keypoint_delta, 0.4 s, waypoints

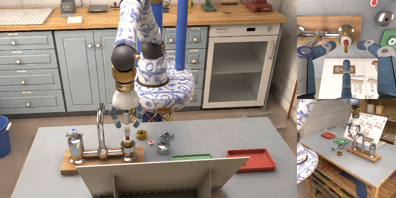R -78 621 865, 0 100 -1, 90 -1 -44, 49, tips 0 -33 146, 28 16 146, -28 16 146. Base. Camera 1616, 0 51 86, 100 1 0

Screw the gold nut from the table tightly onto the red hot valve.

R507474528497501503505501499t500500500i500500500m500500500 B500500500
